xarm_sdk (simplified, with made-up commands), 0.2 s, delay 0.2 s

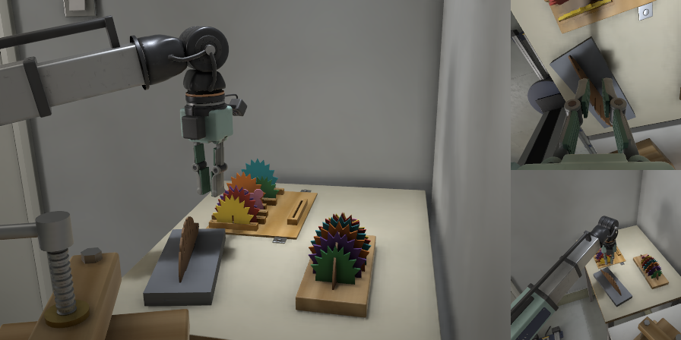R 452 -571 118, 0 0 -100, -27 -96 0, 16. Base. Camera -369 -871 401, 93 25 -28, 25 -97 -3
arm.set_servo_cartesian([451.8, -570.9, 118.3, -180.0, 0.0, -15.5])
arm.set_gripper_position(141)
base.move(0.0, 0.0, 0.0)

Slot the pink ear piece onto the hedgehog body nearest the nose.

arm.set_servo_cartesian([509.5, -584.0, 118.3, -180.0, 0.1, -36.6])
base.move(-0.3, 0.0, 0.0)
